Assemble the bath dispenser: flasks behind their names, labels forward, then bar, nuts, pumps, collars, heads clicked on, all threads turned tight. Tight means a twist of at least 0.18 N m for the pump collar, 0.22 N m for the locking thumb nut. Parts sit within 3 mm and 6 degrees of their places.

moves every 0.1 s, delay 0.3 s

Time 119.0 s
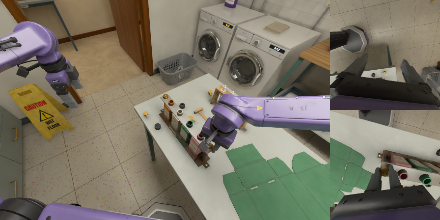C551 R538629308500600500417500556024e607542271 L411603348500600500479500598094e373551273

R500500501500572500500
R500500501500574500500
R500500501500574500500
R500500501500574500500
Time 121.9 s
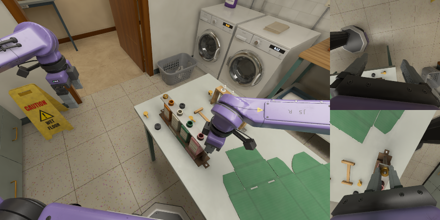C551 R538629308500600500451500413024e610549273 L411603348500600500479500598094e373551273

R501500499500486500500
R501500499500463500500
R500500499500441500500
R500500500500428500500
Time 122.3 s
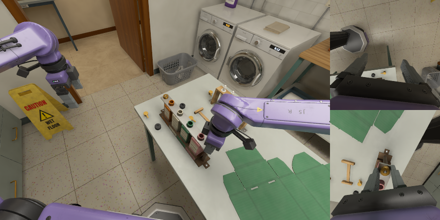C551 R538629308500600500451500413034e610549272 L411603348500600500479500598094e374551272

R500500500500424500500
R500500500500423500500
R500500500500422500500
R500499500500422500500
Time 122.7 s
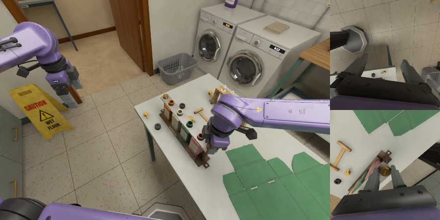C551 R538629308500600500501500400034e610548272 L411603348500600500479500598094e373551273

R500499500500422500500
R500499500500423500500
R500500500500423500500
R500500500500423500500
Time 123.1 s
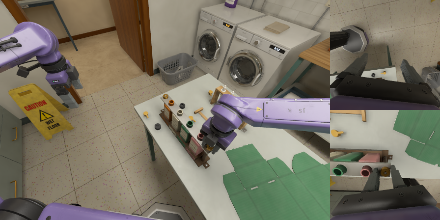C551 R538629308500600500578500438034e609546272 L411603348500600500479500598094e373551273

R500500500500422500500
R500500500500422500500
R500500500500422500500
R500500500500423500500
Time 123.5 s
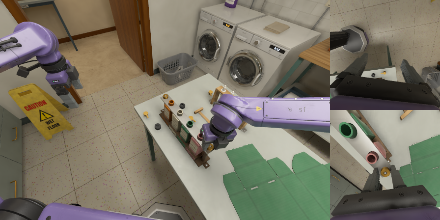C551 R538629308500600500600500509034e608545272 L411603348500600500479500598094e373551273

R500500500500423500500
R500500500500423500500
R500500500500422500500
R500500500500422500500
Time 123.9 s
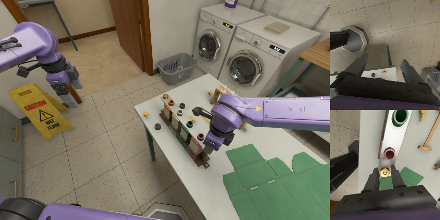C551 R538629308500600500546500589034e607544272 L411603348500600500479500598094e373551273

R500500500500422500500
R501500499500423500500
R501499499500436500500
R501499500500459500500
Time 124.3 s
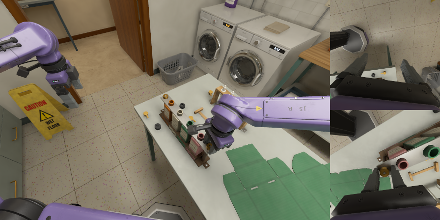C551 R538629308500600501461499592034e607543271 L411603348500600500479500598094e373551273

R500499500500481500466
hold
hold
hold
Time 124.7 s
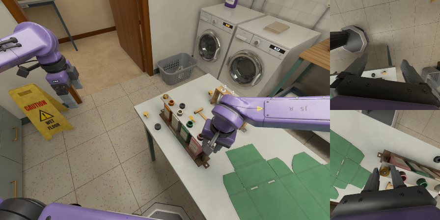C551 R539629308500600500409499541034e607542271 L411603348500600500479500598094e373551273

R499500500500513500500
R499501500500536500500
R499501500500558500500
R499501500500571500500
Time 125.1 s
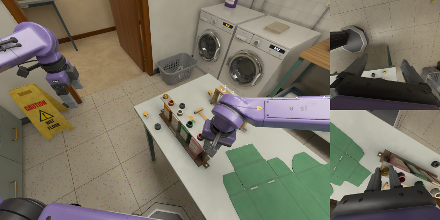C551 R539629308500600500407500536024e607542271 L411603348500600500479500598094e373551273

R499501500500576500500
R499501500500577500500
R499501500500577500500
R499501501500577500500
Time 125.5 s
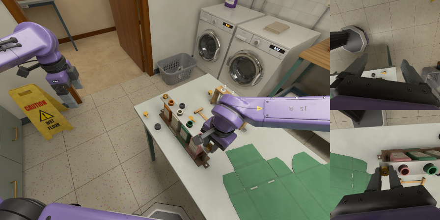C551 R538629308500600501445500583024e607542271 L411603348500600500479500598094e373551273

R499501501500577500500
R499501501500577500500
R499501501500577501500
R499501501500577501500
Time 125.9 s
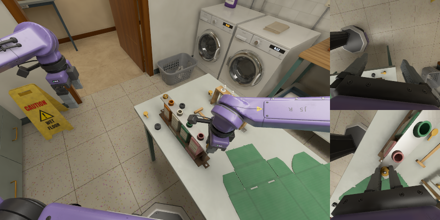C551 R539629308501600501527499596024e607543272 L411603348500600500479500598094e373551273

R499501501500577501500
R499501501500577501500
R499501501500577500500
R499501501500577500500
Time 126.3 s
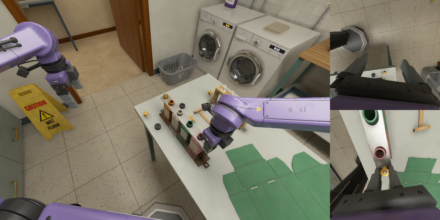C551 R539629308501600500586499551024e608545272 L411603348500600500479500598094e373551273

R499501501500577500500
R500501501500577500500
R500500501500577500500e502503499
R500500501500577500500
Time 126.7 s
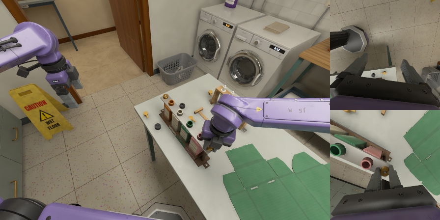C551 R538629308500600500591499458024e608546272 L411603348500600500479500598094e373551273

R500500501500564500500
R500500501500541500500
hold
hold
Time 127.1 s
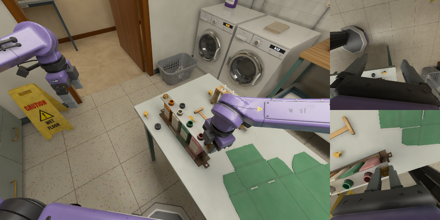C551 R539629308500600499537499407024e609547272 L411603348500600500479500598094e373551273

hold
hold
R500500501500523500500
R500500501500542500500
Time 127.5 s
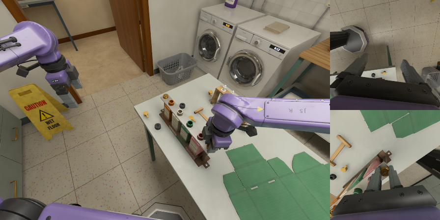C551 R539629308500600499502499400024e610548272 L411602348500600500479500598094e373551273

R500500501500541500500
R500501501501525500500
R500500501500510500500
hold
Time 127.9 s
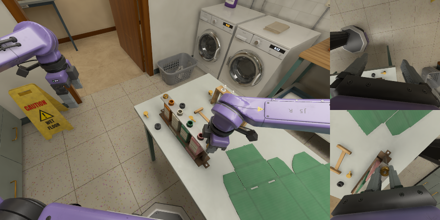C551 R539629308500600499476499403024e610548272 L411602348500600500479500598094e373551273

R500500501500502500500
hold
hold
L513502504500501500494
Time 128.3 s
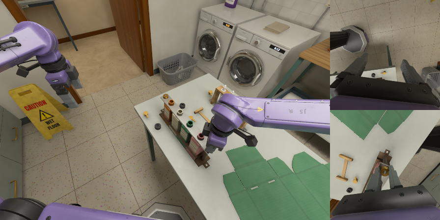C551 R538629308500600500463500407024e610549272 L411603348500600500479500598094e373551273

L528505509500502500481
L549508515500504500500
L564510520500506500487
L574512523500507500500e543477543
L579513524500507500487e549482546
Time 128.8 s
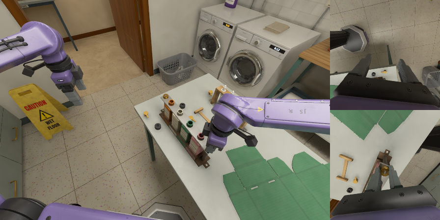C551 R539629308500600500463500407024e610549272 L416603349500600500480500598075e375549275

L580513524500507499500e553489546
L581513524501507499488e557493543
L581513524501507499500e561499541
L581513525501507499500
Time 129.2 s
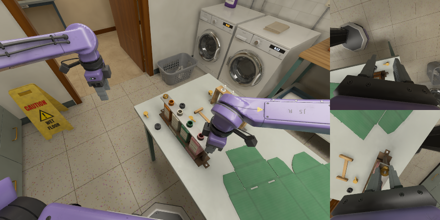C551 R538629308500600500463500407024e610549272 L439607356499600499488501599049e388541288

L581513525500507499500
L580513524500507499500
L578513523501507499500
L572514521501507499500e566525520
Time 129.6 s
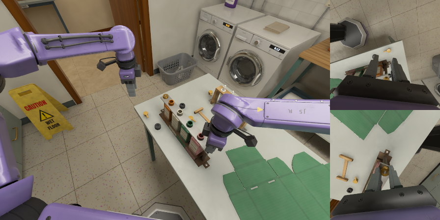C551 R538629308500600500463500407024e610549272 L465611364499600499495501600037e408540302

L556517517
L538521511501503499500
L519525507
L508527504
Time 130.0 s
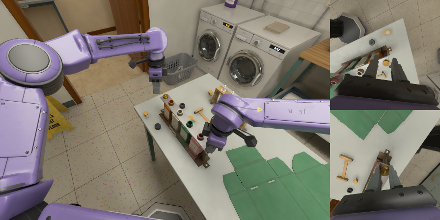C551 R538629308500600500463500407024e610549272 L490616372499600499503501600037e431545311

L502528502
L500525501
L500518500
hold
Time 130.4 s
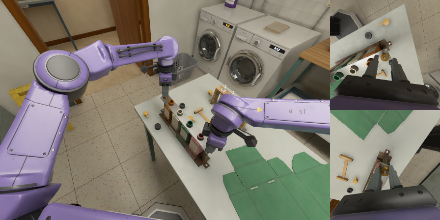C551 R538629308500600500463500407024e610549272 L497623374500600499505501600037e441552314

hold
hold
hold
L500500500500500500463
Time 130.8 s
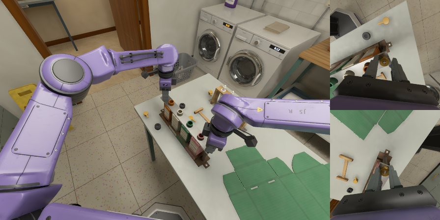C551 R538629308500600500463500407024e610549272 L497629374500600500505500600037e441554314

hold
L500500501
hold
L500500502500512500500
L500500502500533500500e496509503
